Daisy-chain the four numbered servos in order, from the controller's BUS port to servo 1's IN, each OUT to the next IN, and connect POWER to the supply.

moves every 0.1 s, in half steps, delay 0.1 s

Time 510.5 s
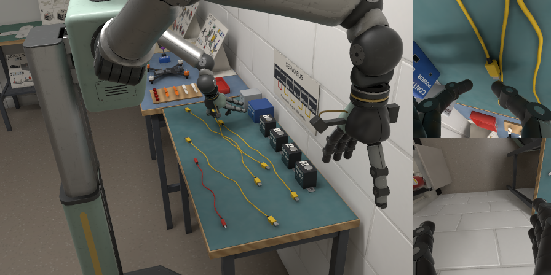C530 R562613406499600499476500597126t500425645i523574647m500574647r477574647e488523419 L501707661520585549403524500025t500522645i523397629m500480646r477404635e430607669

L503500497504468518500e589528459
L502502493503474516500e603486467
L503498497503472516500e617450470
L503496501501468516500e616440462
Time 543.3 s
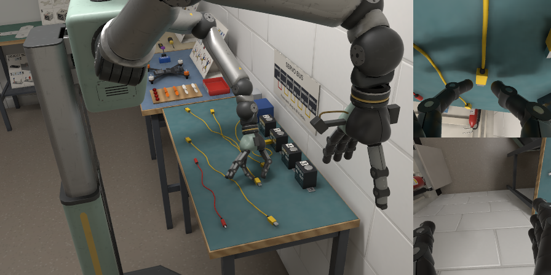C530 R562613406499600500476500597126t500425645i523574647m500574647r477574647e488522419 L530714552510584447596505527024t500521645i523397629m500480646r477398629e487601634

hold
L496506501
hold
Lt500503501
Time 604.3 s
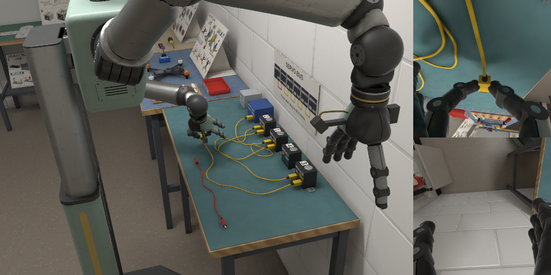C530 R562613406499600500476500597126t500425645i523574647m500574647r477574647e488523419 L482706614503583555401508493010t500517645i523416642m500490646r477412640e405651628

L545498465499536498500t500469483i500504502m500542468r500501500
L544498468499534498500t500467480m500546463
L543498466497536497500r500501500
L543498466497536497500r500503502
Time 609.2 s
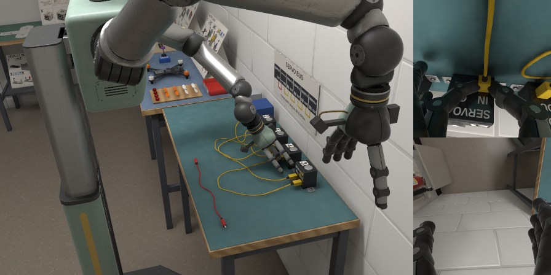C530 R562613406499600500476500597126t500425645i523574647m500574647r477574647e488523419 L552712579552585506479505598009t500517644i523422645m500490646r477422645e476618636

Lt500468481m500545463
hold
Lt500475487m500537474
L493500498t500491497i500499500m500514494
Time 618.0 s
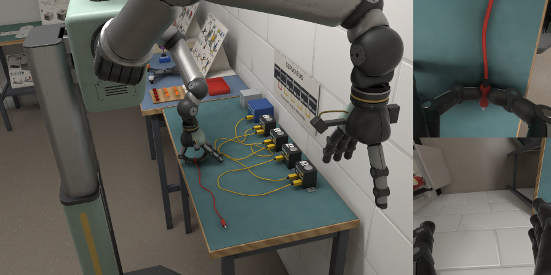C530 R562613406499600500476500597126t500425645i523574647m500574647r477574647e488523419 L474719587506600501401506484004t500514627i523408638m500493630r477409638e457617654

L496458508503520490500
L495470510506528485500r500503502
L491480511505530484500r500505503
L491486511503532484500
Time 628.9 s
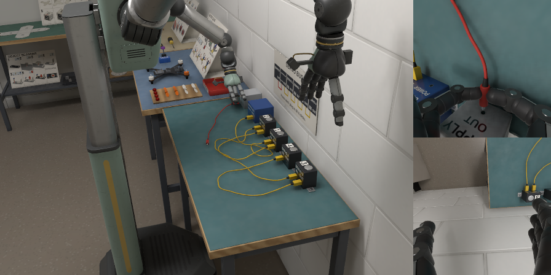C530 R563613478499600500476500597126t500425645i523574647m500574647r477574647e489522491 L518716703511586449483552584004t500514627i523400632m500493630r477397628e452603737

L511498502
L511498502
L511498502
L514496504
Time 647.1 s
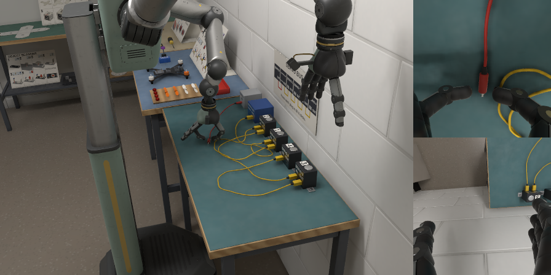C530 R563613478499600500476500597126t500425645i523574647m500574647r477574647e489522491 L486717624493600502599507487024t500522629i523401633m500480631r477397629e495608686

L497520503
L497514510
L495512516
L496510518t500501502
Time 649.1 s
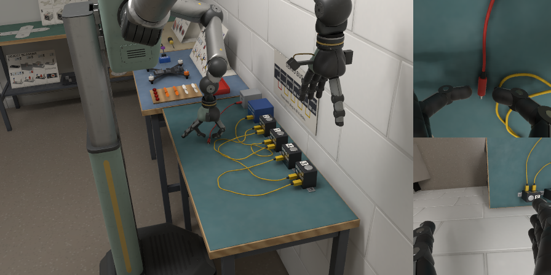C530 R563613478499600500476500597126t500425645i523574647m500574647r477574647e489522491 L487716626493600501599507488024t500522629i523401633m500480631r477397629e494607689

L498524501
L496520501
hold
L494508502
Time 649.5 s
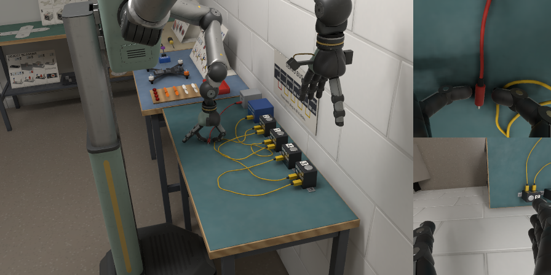C530 R563613478499600500476500597126t500425645i523574647m500574647r477574647e489522491 L487720626495600501599505488023t500521627i523401633m500480631r477397629e493610689

Lt500501503
hold
Lm500502500
L494504500t500497502m500505500
L494502500m500505500
Lt500500502m500505500
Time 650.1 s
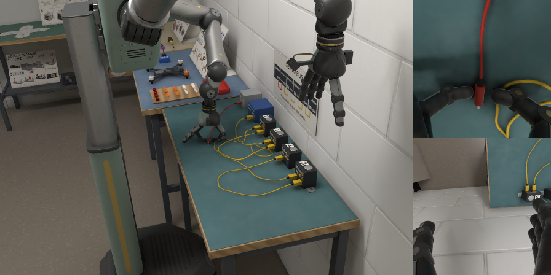C530 R563613478499600500476500597126t500425645i523574647m500574647r477574647e489522491 L487720626495600500599505488020t500520627i523401633m500483631r477397629e493610689

Lt500502502m500505500
Lt500503501m500505500
Lt500500501m500502499
Lt500497500i500498498m500504498r500503503
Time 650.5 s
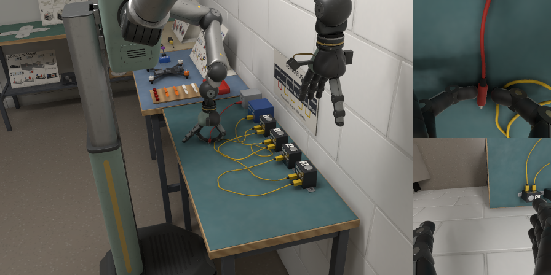C530 R563613478499600500476500597126t500425645i523574647m500574647r477574647e489522491 L487720626495600501599505488015t500520628i523401633m500488631r477397629e493610689

Lt500494499i500502501m500506496r500506505
Li500505504m500506497r500506505
Li500505504r500506505
Lt500496499i500504503m500503499r500506505
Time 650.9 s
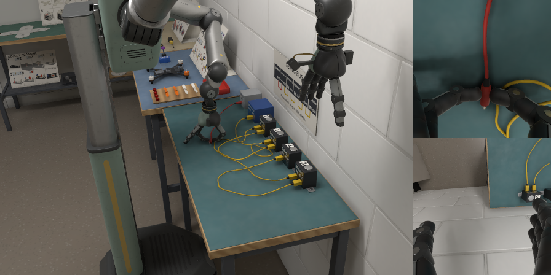C530 R563613478499600500476500597126t500425645i523574647m500574647r477574647e489522491 L487720626495600501599505488008t500518627i523406636m500492628r477403634e493610688

Lt500491497i500502501m500510495r500506505
Lt500484492m500519487r500504503
Lt500480488i500502502m500526479
Lt500480488i500506504m500527478r500503502
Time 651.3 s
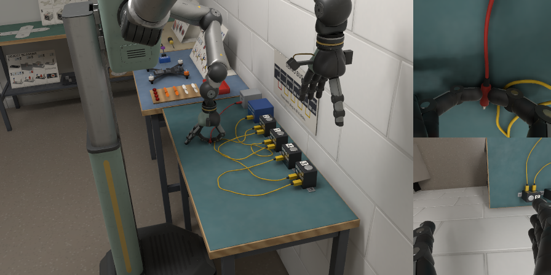C530 R563613478499600500477500597126t500425645i523574647m500574647r477574647e489522491 L487720626494600501599506488005t500516627i523407637m500493629r477407637e493610688

L496496499i500507504m500528477r500504502
L496486501t500480487i500507504r500504503
L499472503500498500500t500479487i500507504m500529475r500505503
L503458508501492502500t500480486i500507504m500530474r500506503e510470511
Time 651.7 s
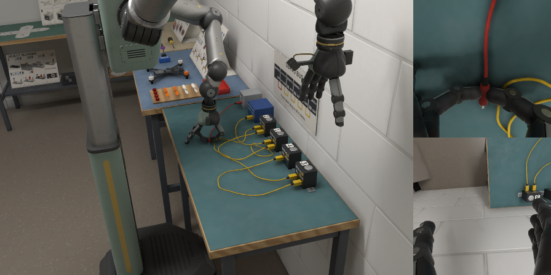C530 R563613478499600500476500597126t500425645i523574647m500574647r477574647e489522491 L487718626494600501599506488004t500514628i523413640m500492630r477410639e493610689

L507458514499482504500i500507504r500503502
L513470525500472506500r500504502
L516486533500466506500r500504502
L517494532498464507500r500502501
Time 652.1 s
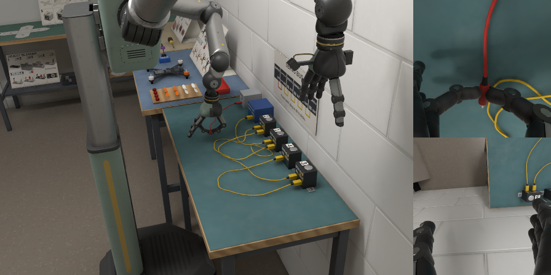C530 R563613478499600500476500597126t500425645i523574647m500574647r477574647e489522491 L489711629490600500599510504004t500513628i523420644m500492631r477415642e494604693

L517498532498464507500i500501500r500502501
L517498532498464507500r500502501
L517498532498464507500
L517496532496464508500i500501500
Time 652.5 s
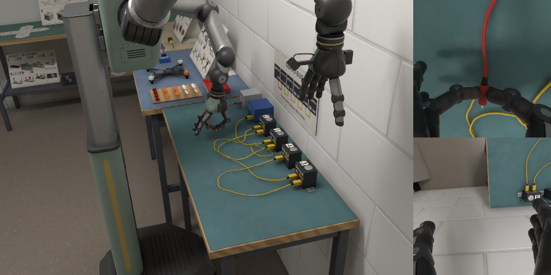C530 R563613478499600500476500597126t500425645i523574647m500574647r477574647e489522491 L493711636486599495594515531004t500513628i523421645m500492631r477418644e490604702

L517498532496464508500
L517498532496464506500
L516498533496464506500
L516498533496464506500
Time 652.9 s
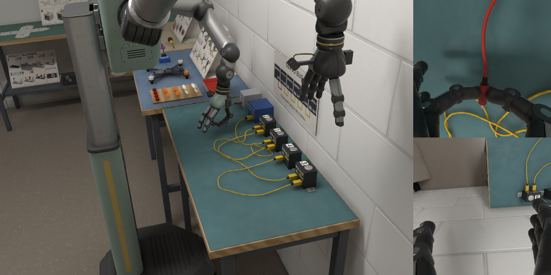C530 R563613478499600500476500597126t500425645i523574647m500574647r477574647e489522491 L497710643483598488581521555004t500513628i523422645m500492631r477419644e485604710

L516498533494466506500
L517498532493464504500
L517498532493464504500e474494530
L516498533493464504500
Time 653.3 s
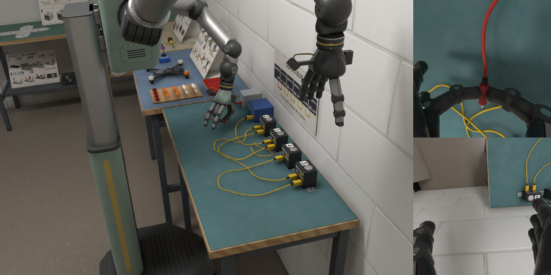C530 R563613478499600500476500597126t500425645i523574647m500574647r477574647e489522491 L501710649483596479562527574004t500513628i523422645m500492631r477419644e478604717

L516496535495464504500
L514498533492464503500
L516498533492464503500
L515496531492464503500
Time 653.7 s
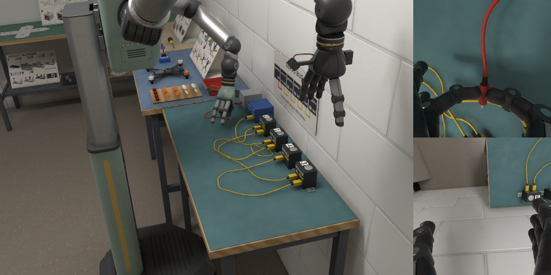C530 R563613478499600500476500597126t500425645i523574647m500574647r477574647e489522491 L505710656488595470539532586004t500513628i523422645m500492631r477419644e472603724

L516498533492464501500
L516498533492464501500
L514498533492464501500
L514498533492464501500
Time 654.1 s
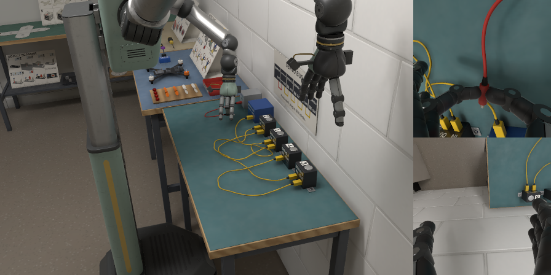C530 R563613478499600500476500597126t500425645i523574647m500574647r477574647e489522491 L509709663495593462514538591004t500513628i523422645m500492631r477419644e464604730

L516498533491464499500
L517498532493464498500
L523506530493466498500
L534518531493472498500
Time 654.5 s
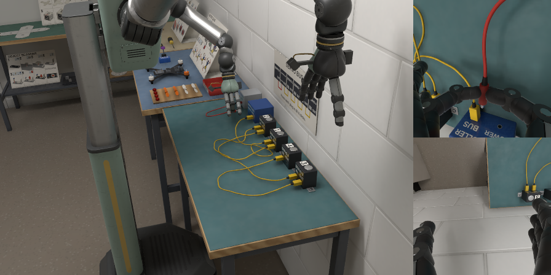C530 R563613478499600500476500597126t500425645i523574647m500574647r477574647e489522491 L513709670507590458489543590004t500513628i523422645m500492631r477419644e455604734

L541528526496480499500
L540532518497490499500e527514480
L529526509
L512510504
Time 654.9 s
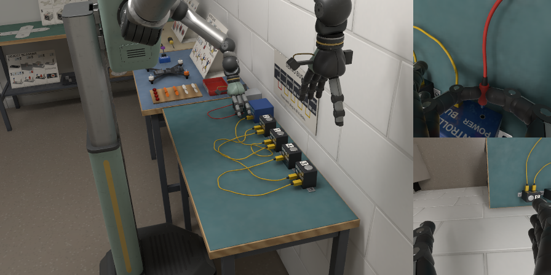C530 R563613478499600500476500597126t500425645i523574647m500574647r477574647e489522491 L522716675512589456478546586004t500513628i523422645m500492631r477419644e456607733

hold
hold
hold
Li500488494r500488493
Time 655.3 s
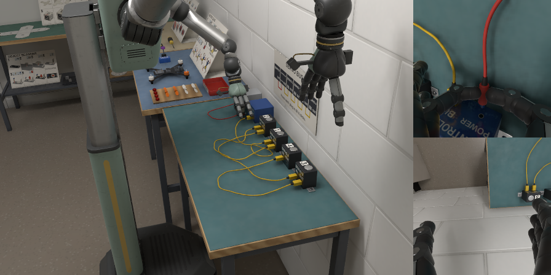C530 R563613478499600500476500597126t500425645i523574647m500574647r477574647e489522491 L523716675513589456478546586004t500513628i523422645m500492631r477419644e457608732

Li500480488r500481488
Li500481488r500482488
Li500484488r500487489
hold
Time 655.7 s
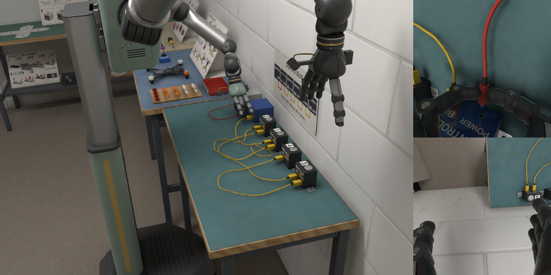C530 R563613478499600500476500597126t500425645i523574647m500574647r477574647e489522491 L523716675513589456478546586004t500513628i523404634m500492631r477402633e457608732

hold
Lr500495495
hold
hold
L505498502501502502500
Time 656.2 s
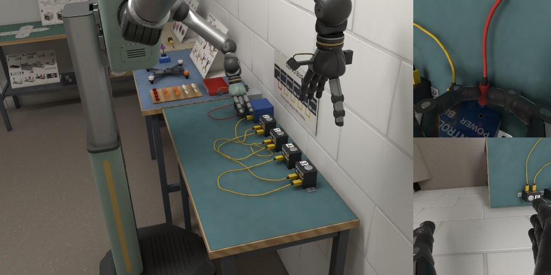C530 R563613478499600500476500597126t500425645i523574647m500574647r477574647e489522491 L523716675513589456478546586004t500513628i523397629m500492631r477400631e457608732

L512498504
L512498504501502502500
L510500503
L510500503500502500500
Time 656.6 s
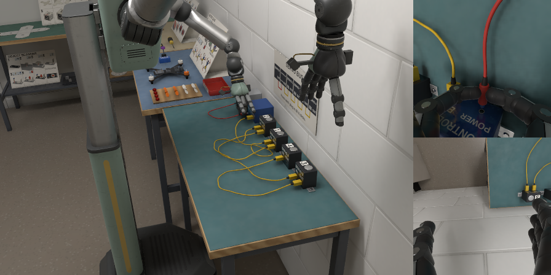C530 R563613478499600500476500597126t500425645i523574647m500574647r477574647e489522491 L525716675511589456479545587004t500513628i523397629m500492631r477399631e460608730

L510498505
L510498505r500494494
L515498506r500493493
L516498505
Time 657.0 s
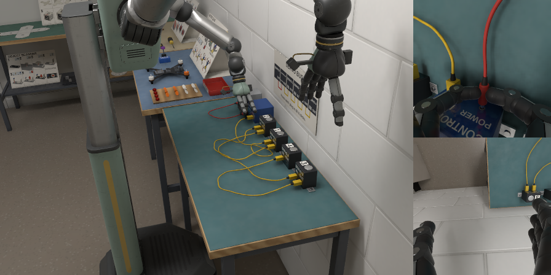C530 R563613478499600500476500597126t500425645i523574647m500574647r477574647e489522491 L526716676510589456480545587004t500513628i523397629m500492631r477397629e462608729

L519498506r500496496
L521498505r500499499
L523496507r500502502
hold
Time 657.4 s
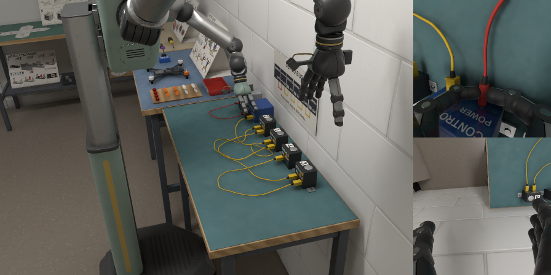C530 R563613478499600500476500597126t500425645i523574647m500574647r477574647e490522491 L528716676510589456480545587004t500513628i523397629m500491631r477394626e463608728

hold
hold
hold
L518500504
L520500504
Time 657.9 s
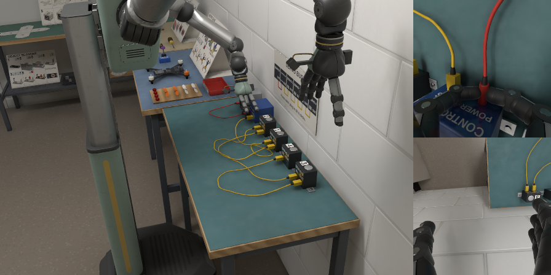C530 R563613478499600500476500597126t500425645i523574647m500574647r477574647e490522491 L529716676510589456480545587004t500513628i523397628m500491631r477397629e464608728

hold
hold
hold
L507500502
L496500501
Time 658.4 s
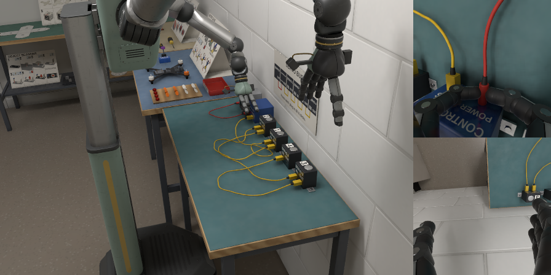C530 R563613478499600500476500597126t500425645i523574647m500574647r477574647e490522491 L529716676510589456479545587004t500513628i523397628m500491631r477397629e464608728

L496500499
L496500499
hold
hold
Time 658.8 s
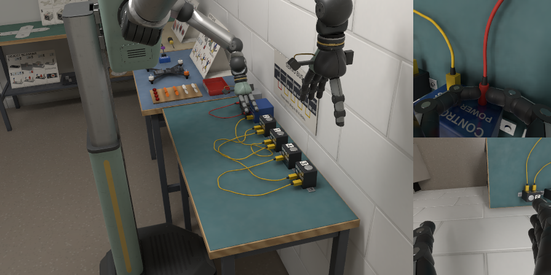C530 R564613478499600500477500597126t500425645i523574647m500574647r477574647e490522491 L529716676511589456480545587004t500513628i523397628m500491631r477397629e462608729

L500502500t500485490m500525481
L503502501t500495497m500510495r500499500
Lt500501500m500501500r500499500
L503502501m500499500
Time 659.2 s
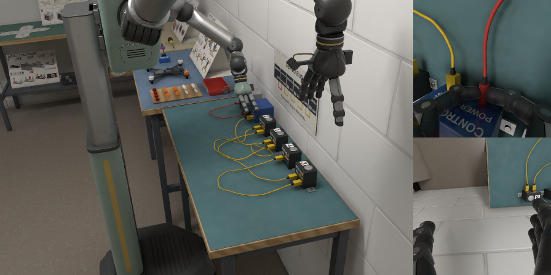C530 R563613478499600500476500597126t500425645i523574647m500574647r477574647e489522491 L528716676511589456480545587004t500513628i523397628m500491631r477397629e463608729

Lt500501500
L501498502t500501500m500499500r500501501
L491488505t500503500m500498500
L482476508t500507500m500492499
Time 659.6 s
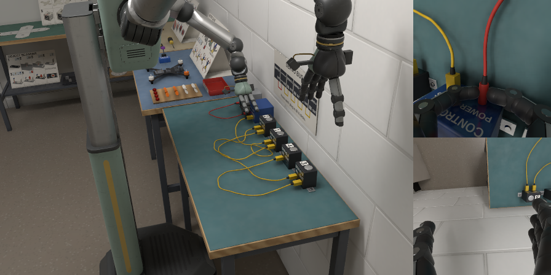C530 R563613478499600500476500597126t500425645i523574647m500574647r477574647e489522491 L529716676510589456480545587008t500515628i523397628m500489631r477397628e463608728

L470468510
L465468508t500504501
L474480505t500500501i500500501m500498500
hold
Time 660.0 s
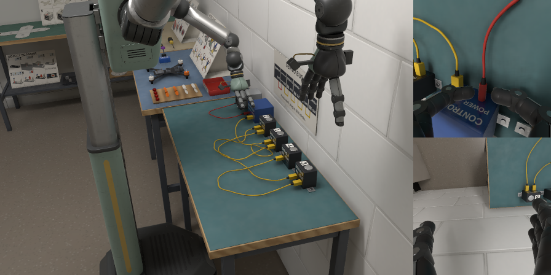C530 R563613478499600500476500597126t500425645i523574647m500574647r477574647e489522491 L524710678511589456480545587020t500521628i523397628m500482630r477397629e457605733

hold
hold
L472476510t500501500m500498500
L443450518t500505500m500495500
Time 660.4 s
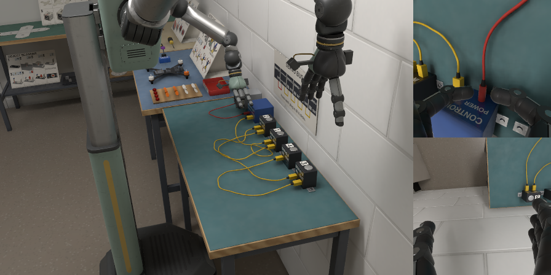C530 R563613478499600500476500597126t500425645i523574647m500574647r477574647e489522491 L523710678511589456480545587020t500520629i523398630m500482630r477397629e456604734

L429438522t500509500m500492500
L427436523t500511501m500490500
L427436523t500512502m500488502
L431438522t500512507m500488507
